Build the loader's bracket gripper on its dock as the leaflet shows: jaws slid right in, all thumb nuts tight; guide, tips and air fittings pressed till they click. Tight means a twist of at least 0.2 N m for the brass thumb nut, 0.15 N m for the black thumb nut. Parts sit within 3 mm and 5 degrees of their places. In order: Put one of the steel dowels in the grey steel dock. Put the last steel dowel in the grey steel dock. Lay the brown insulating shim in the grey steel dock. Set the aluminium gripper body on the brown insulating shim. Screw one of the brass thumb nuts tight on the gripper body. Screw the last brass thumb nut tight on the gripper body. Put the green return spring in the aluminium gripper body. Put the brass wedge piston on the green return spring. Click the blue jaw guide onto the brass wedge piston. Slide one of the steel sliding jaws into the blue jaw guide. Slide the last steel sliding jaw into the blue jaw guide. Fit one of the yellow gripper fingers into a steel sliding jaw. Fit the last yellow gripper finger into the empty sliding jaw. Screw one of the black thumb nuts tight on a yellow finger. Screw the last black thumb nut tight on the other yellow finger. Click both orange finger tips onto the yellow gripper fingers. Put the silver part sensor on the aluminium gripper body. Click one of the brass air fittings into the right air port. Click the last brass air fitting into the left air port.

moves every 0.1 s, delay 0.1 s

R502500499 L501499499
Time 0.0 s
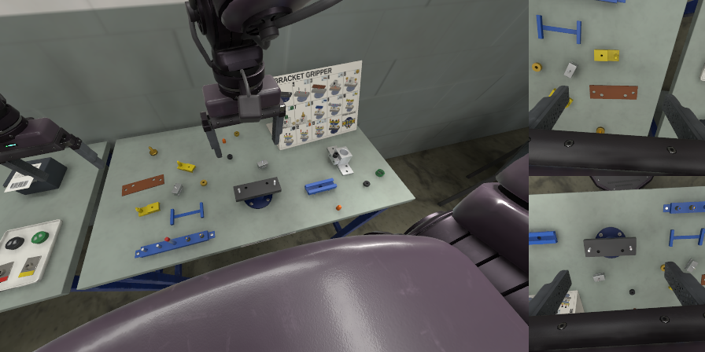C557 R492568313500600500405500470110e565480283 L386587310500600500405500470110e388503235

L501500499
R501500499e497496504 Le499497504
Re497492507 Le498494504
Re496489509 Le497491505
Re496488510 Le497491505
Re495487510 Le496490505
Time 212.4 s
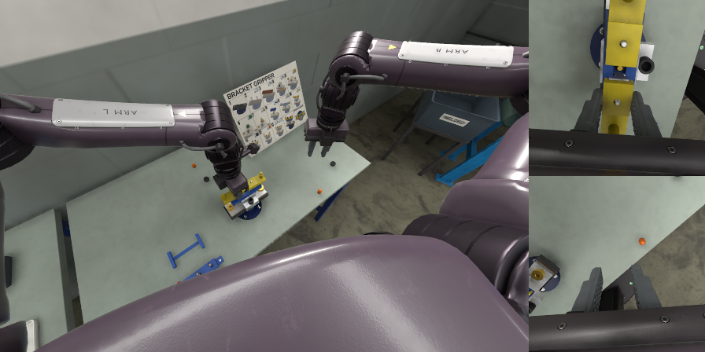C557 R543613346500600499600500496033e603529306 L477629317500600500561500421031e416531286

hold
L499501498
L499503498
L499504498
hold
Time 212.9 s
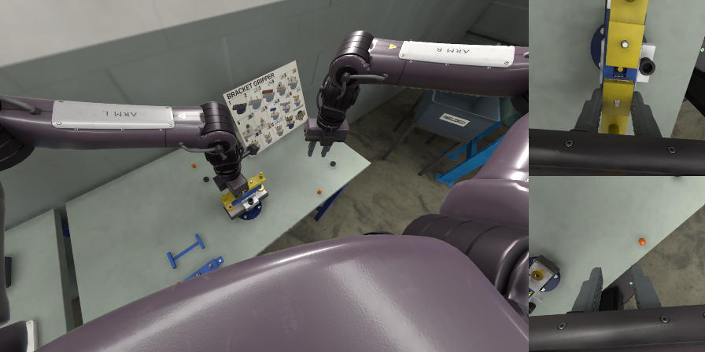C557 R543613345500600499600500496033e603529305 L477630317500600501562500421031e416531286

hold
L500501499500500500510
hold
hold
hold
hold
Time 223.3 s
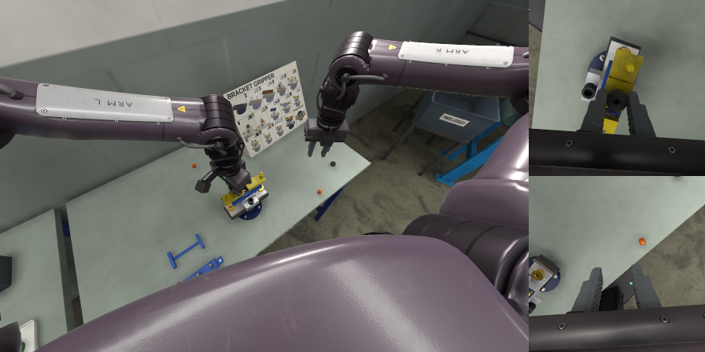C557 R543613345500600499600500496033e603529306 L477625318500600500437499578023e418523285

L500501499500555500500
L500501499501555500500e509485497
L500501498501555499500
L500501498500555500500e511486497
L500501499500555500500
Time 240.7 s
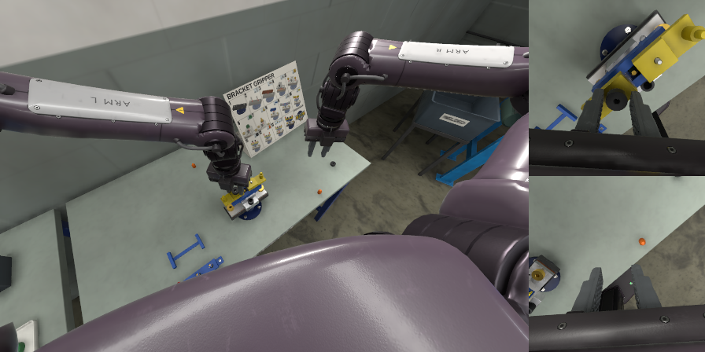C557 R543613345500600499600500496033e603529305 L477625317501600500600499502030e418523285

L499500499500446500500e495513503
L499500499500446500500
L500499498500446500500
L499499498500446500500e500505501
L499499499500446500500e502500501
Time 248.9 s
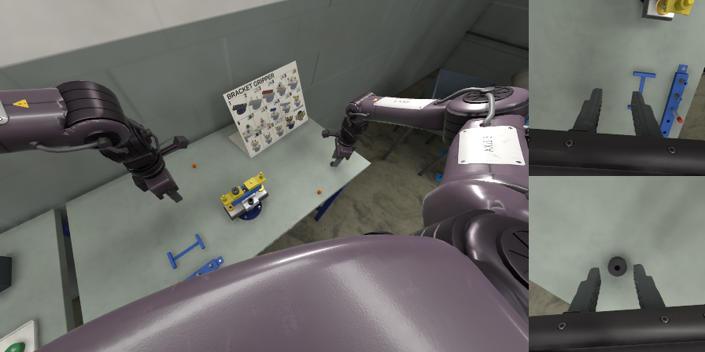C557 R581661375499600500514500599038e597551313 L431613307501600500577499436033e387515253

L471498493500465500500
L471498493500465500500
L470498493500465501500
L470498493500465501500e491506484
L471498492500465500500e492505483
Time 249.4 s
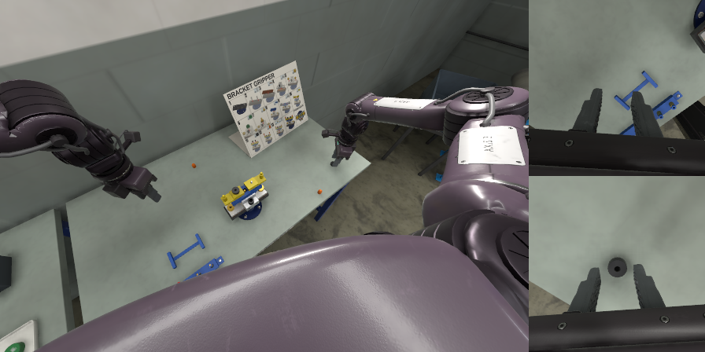C557 R581661375499600500514500599038e598551313 L417612304501600500600499492033e379520242

L471498492500465500500
L472498493500466500500
L474500494500470500500
L481503495500478500500
L488505496499485500500
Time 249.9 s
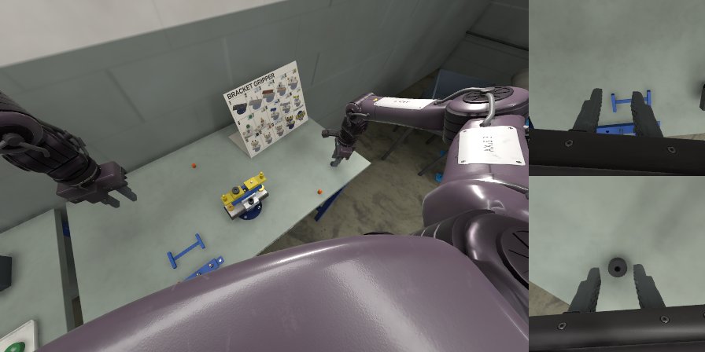C557 R581661375499600500514500599038e598551314 L401612301501600501584499555033e375525233

hold
L499500499500498501500
hold
R500499499
hold
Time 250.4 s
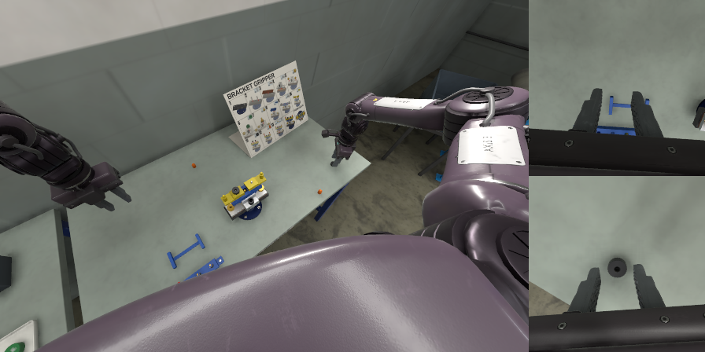C557 R581661375499600500514500599038e598551314 L400613301500600500580500560033e375526233

hold
hold
R499499499
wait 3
R501504498
R501508498
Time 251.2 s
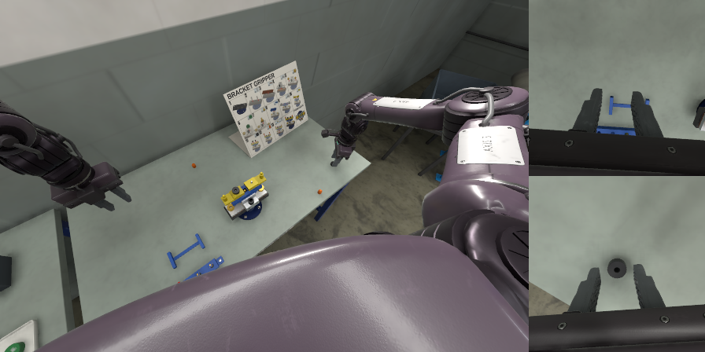C557 R581662375499600500514500599038e597552314 L400613301500600500580500560033e375526233

R501510499500500499500
R501510499
R500507499
R500503499
R500501498
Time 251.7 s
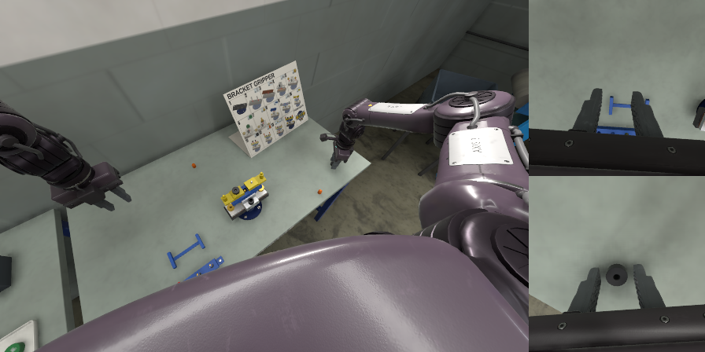C557 R581666375500600500514500599038e595554315 L400613301500600500580500560033e375526233

hold
hold
R500498499500500500462
hold
hold
R500499499
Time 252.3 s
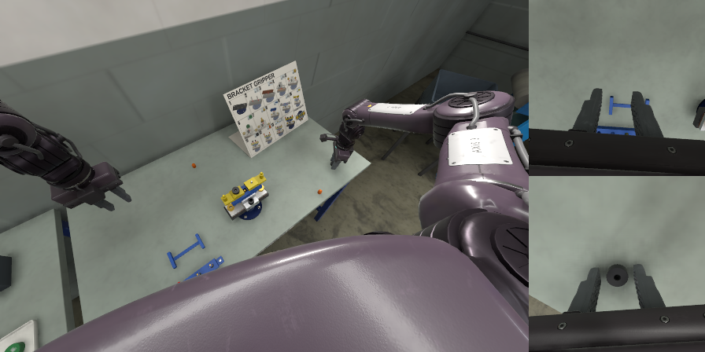C557 R581666375500600500514500599037e596554315 L400613301500600500580500560033e375526233

hold
hold
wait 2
R500498499
R499494498
R496484497501499500500
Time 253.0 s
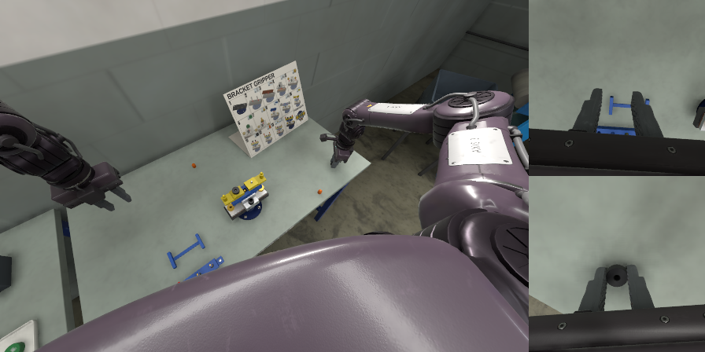C557 R581666375500600500514500599023e596553315 L400613301500600500580500560033e375526233

R492474494501497500500
R479470488500492500500
R467470482499487500500
R460472478499484500500
R458474477500484500500
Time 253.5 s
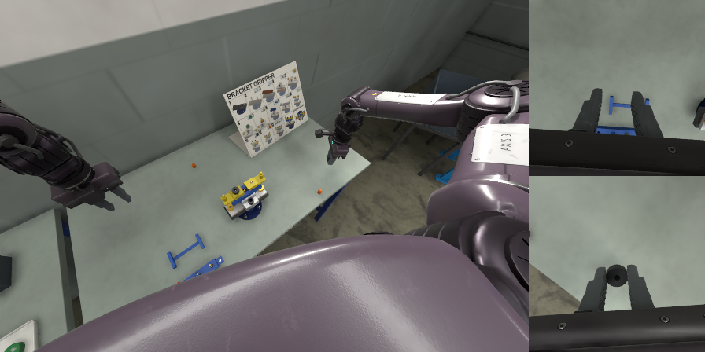C557 R565649367500600500492500600023e601546311 L400613301500600500580500560033e375526233

R458475477500484500500e495486503
R458475477499483500500e491487506 Le501497502
R458475477499483500500e489491508
R457476477500484500500e487490509
R458476476500484500500e484488510
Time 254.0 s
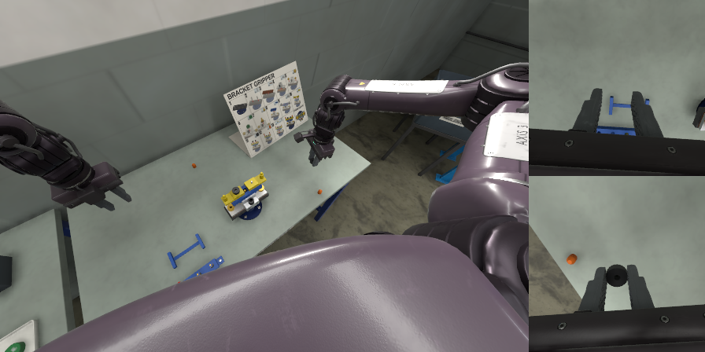C557 R542636354500600501462499592023e598540313 L400613301500600500580500560033e375525233

R457475477499483500500
R457475477499483500500
R458475477500483500500e474478511
R458475477500484500500e471475510
R458475476499484500500e470478509
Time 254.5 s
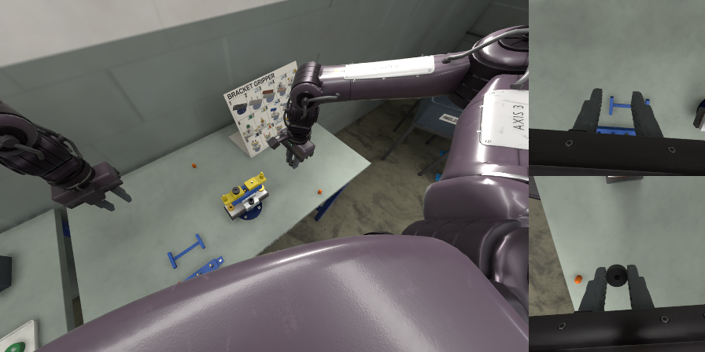C557 R520623344501600501437500577023e585530319 L400613301500600500580500560033e376525233

R457477476499483501500e465477507
R457480477500483501500e463478506
R457487476500483500500e461486507
R459495477500483500500e461494507
R468502482500487500500e469500506
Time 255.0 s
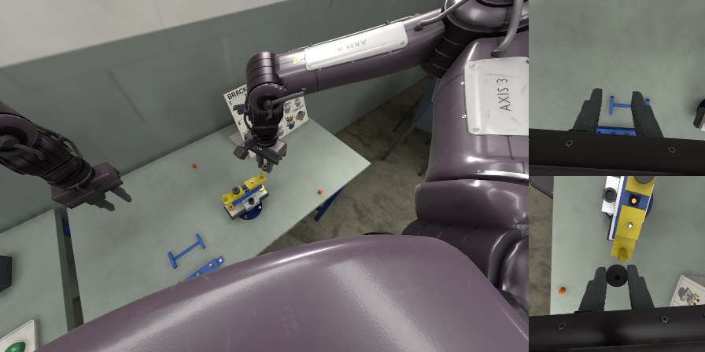C557 R496615331501600500415500553023e565520322 L400613301500600500580500560033e376525233

R480507488500492501500e478503504
R491507494500496501500
R499504498
hold
hold
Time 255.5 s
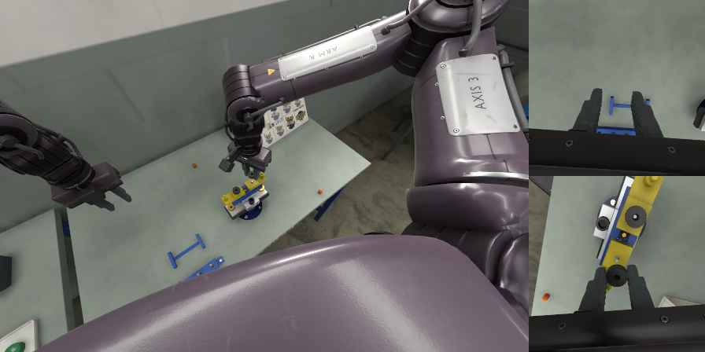C557 R491618328500600500411500546023e560521323 L400613301500600500580500560033e376525233

hold
hold
hold
R503500500
hold
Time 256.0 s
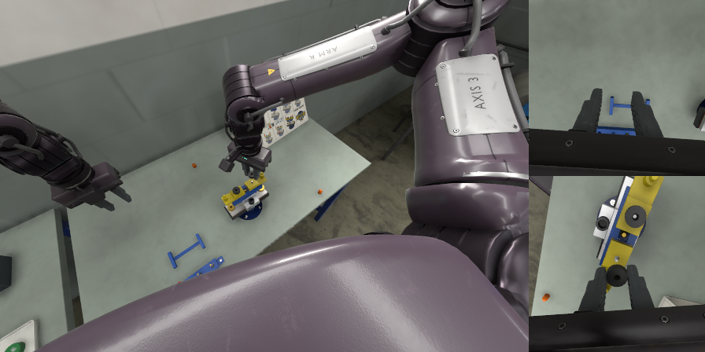C557 R491618328500600500411500546023e560521323 L400613301500600500580500560033e376525233

hold
hold
R501504497500497500500
R500509496500495500500
R499510497500494500500
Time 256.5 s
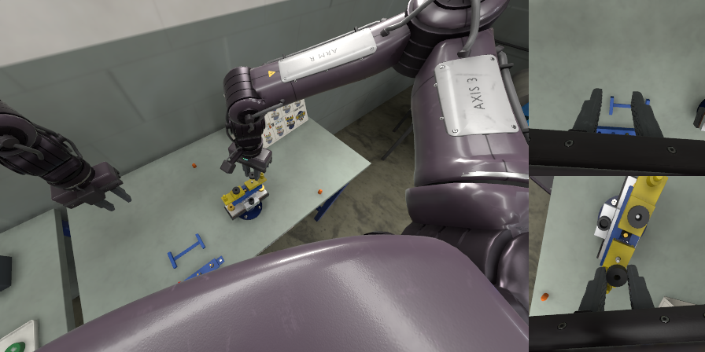C557 R491621327500600500409500541023e559522324 L400613301500600500580500560033e376525233

R499508497499495500500
R500506498
R501504499
R502503499
R502504499
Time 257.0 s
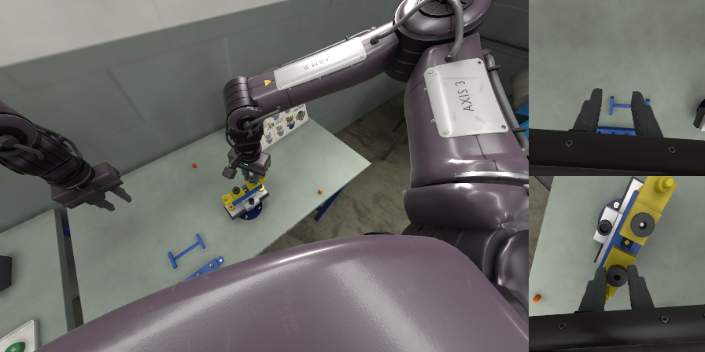C557 R490624327501600500408501538023e558524324 L400613301500600500580500560033e376525233

R501505499
R501505499
hold
hold
R502501499500523499500
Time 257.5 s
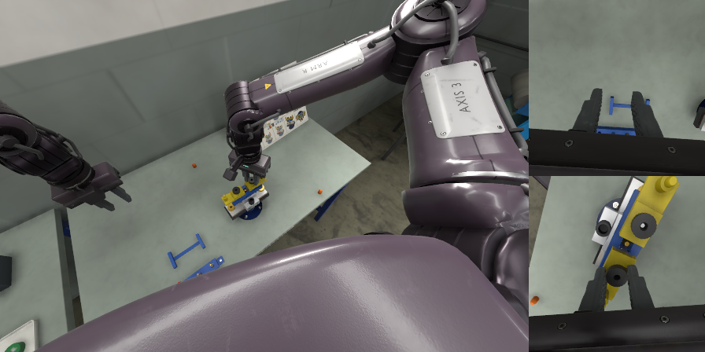C557 R490625327500600500408500538023e558525325 L400613301500600500580500560033e376525233

R502501499500546499500
R502501499500554499500
R502501498500555500500e500508502
R502501498500555500500e499500500
R502501498499555500500
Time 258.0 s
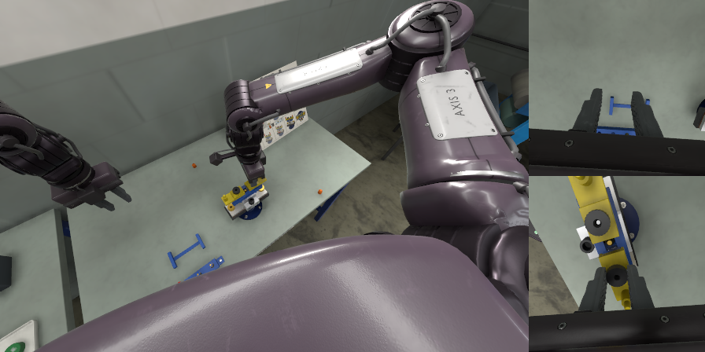C557 R490625327500600500489500599023e559528326 L400613301500600500580500560033e376525233

R502501498499555500500e500503501
R502501498499555500500e498499500
R502501498499555500500
R501501498499556500500e498500500
R501501498499556500500
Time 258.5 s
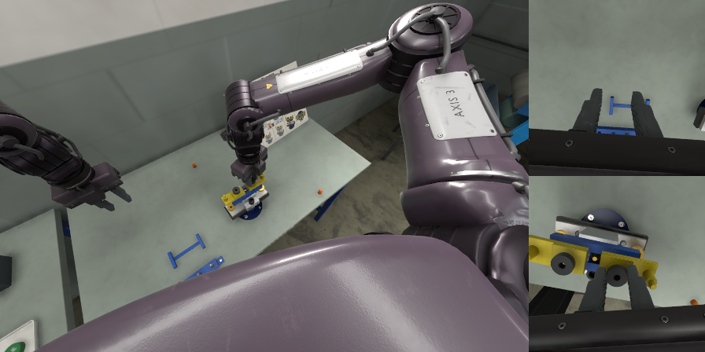C557 R490625327500600500581500559023e559529326 L400613301500600500580500560033e376525233

R501501498499555500500e500504501
R501501498499555501500e500500500
R501501498499555501500
R501501498499555501500e500501500
R501501498499555501500e500500500
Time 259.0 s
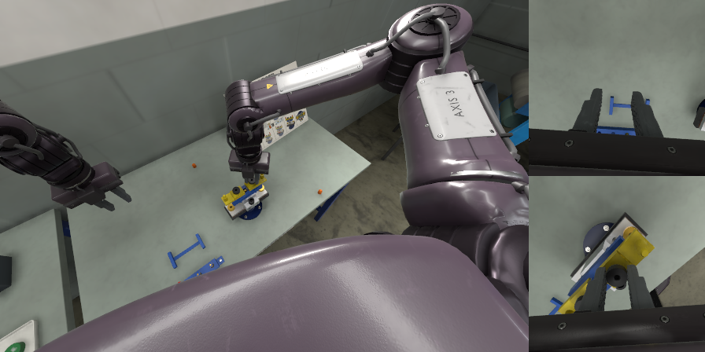C557 R490625327500600500595500469023e559529326 L400613301500600500580500560033e376525233

R501501499500554500500e499503501
R501501499500555500500e498499500
R501501499500555500500
R501501499500555500500e499502501
R501501499500555501500e499499500
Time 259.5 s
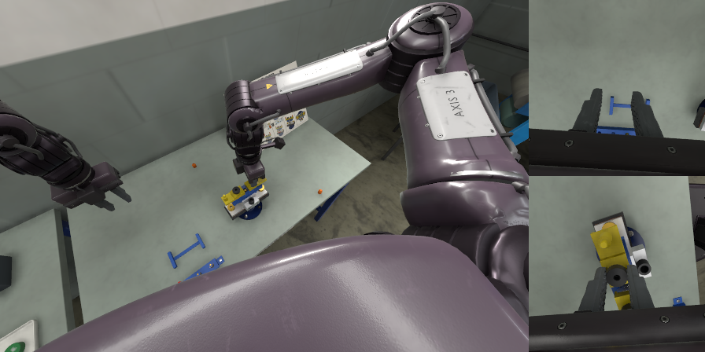C557 R490625327500600500522500402023e559529326 L400613301500600500580500560033e376525233

R501501499500555500500e498499500
R501501499500555500500e498499500
R501501499500551500500
R502500499500531500500
R502500499500511500500e498500500
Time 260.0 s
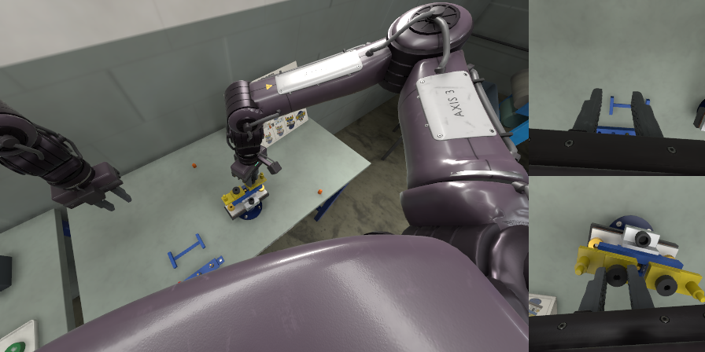C557 R490625327500600500438500422023e559530326 L400613301500600500580500560033e376525233

hold
hold
R502500499500500500510
R502500499500500500507
hold
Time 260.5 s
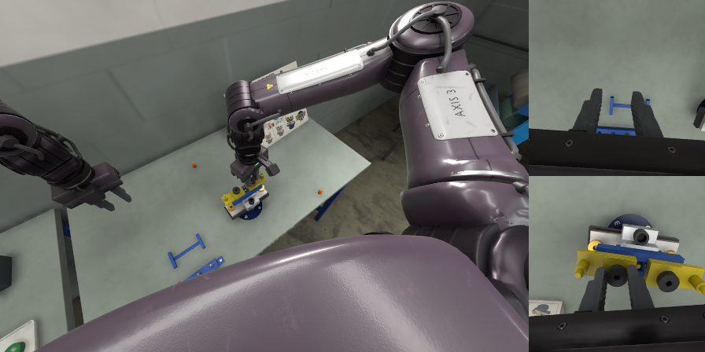C557 R490625327500600500436500423023e560529326 L400613301500600500580500560033e376525233

hold
hold
hold
R500500500500497500500
R500500500500477500500
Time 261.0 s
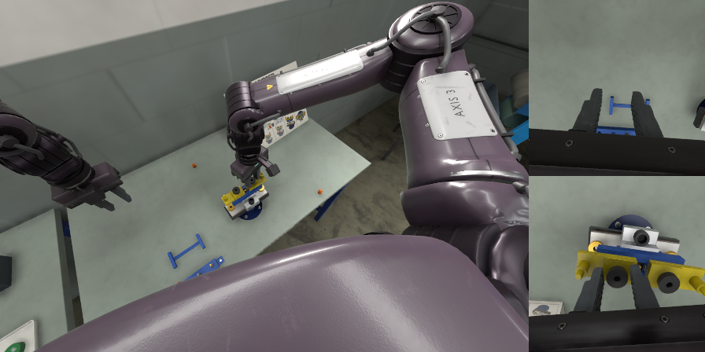C557 R490626327500600500442500419030e559529326 L400613301500600500580500560033e376525233

R501499499500456500500
R501499499501448500500e496488497
R502500499500446500500
R502499499500445500500
R501499499500446501500e495488496
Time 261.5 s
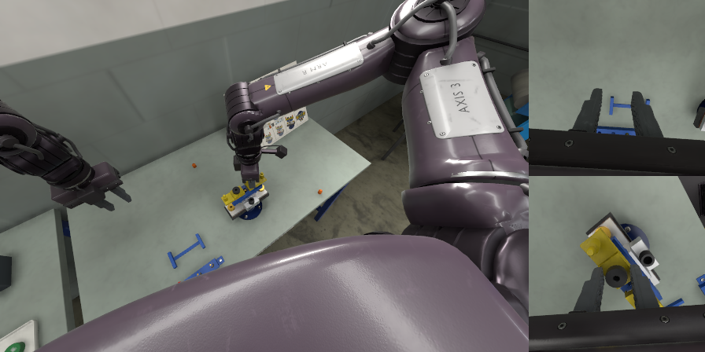C557 R490625327500600500528500404030e557524324 L400613301500600500580500560033e376525233

R501499499500446501500
R502499500500446500500
R502500499500445500500e492487495
R501500499500445501500
R501499499500446501500
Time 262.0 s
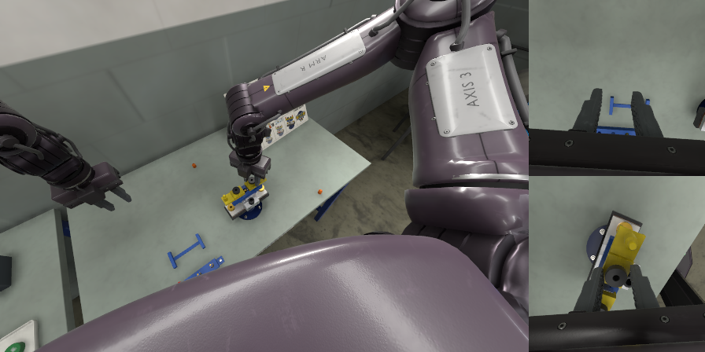C557 R490626327499600499599501487030e555517322 L400613301500600500580500560033e376525233

R501499499500446500500e491488494
R502499500501446500500e494494497
R502499500500446501500
R502500499500446501500e499502501
R501500499500446500500e498503502
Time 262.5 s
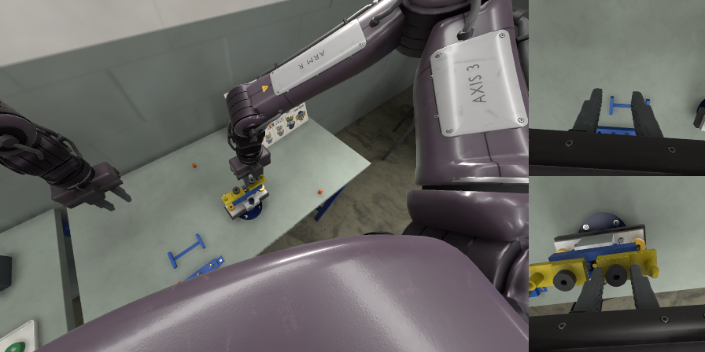C557 R490626327500600499569501572030e553513320 L400613301500600500580500560033e376525233

R501500499500446500500e498503502
R501499499500445500500e498500500
R502499499500446500500e499501500
R502499499500446501500
R501499500500446501500e499501501
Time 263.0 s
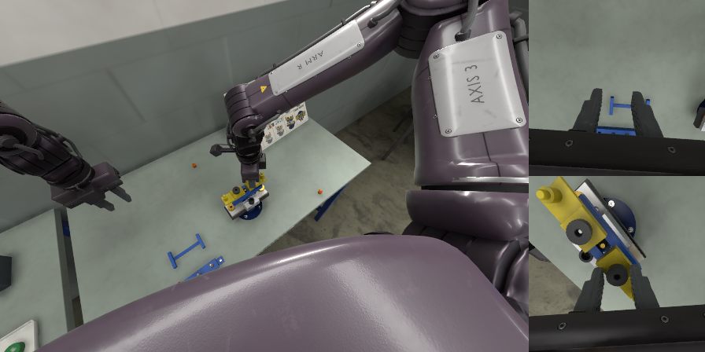C557 R490625327500600499463501593030e552513320 L400613301500600500580500560033e376525233

R501499500500445500500e498502501
R502500500500445500500e498502501
R501500499500450500470
R501500499500469500500
hold
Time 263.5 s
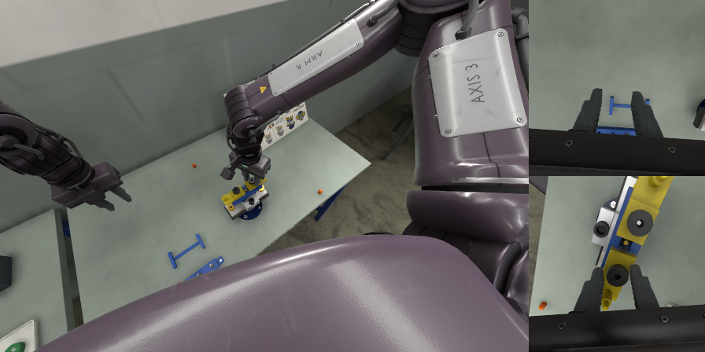C557 R490626327501600500408501539030e551512319 L400613301500600500580500560033e376525233

hold
hold
R502499499500500500500
R502499499500504500500
R502499499500523500500
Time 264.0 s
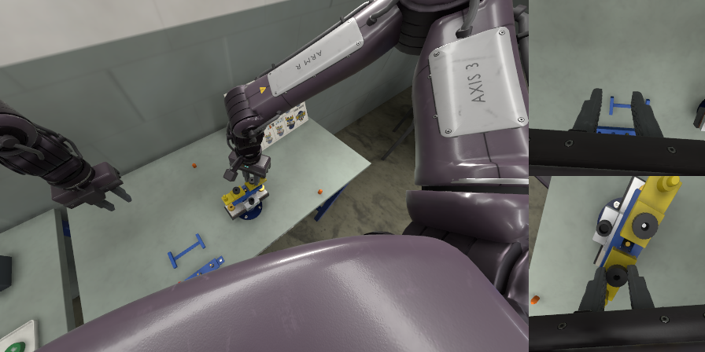C557 R490626327501600500408501540024e551512319 L400613301500600500580500560033e376525233

R502499499500544500500
R502499499500553500500
R502499499500554500500
R501499499500554500500
R501499498500554500500
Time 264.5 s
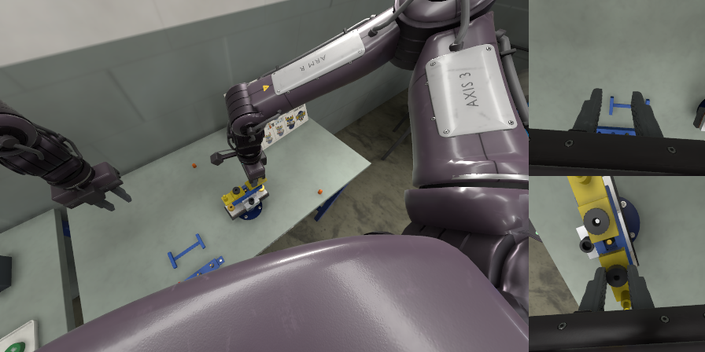C557 R490626327500600499480501598024e556520323 L400613301500600500580500560033e376525233

R501499499500554500500e503511504
R501499499500554500500
R501499499500554500500
R502499499500554500500
R502499499500555500500e502511503
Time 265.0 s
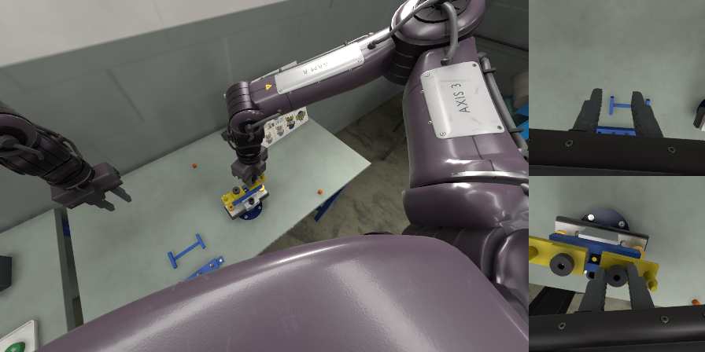C557 R490626327499600499574501567024e559527325 L400613301500600500580500560033e376525233

R502499499500555500500
R501499498500554500500
R501499498499554500500e498501500
R501499499499554500500
R502499499500554499500e498502501
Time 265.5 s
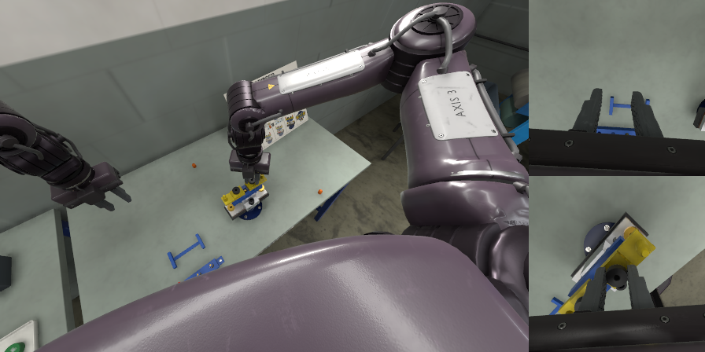C557 R490626327499600500591501460024e560530326 L400613301500600500580500560033e376525233

R502499499500554499500e496497500
R502499499500555500500e498499500
R502499498499554500500e497497499
R502499499499554500500
R502499498500554500500e498503501
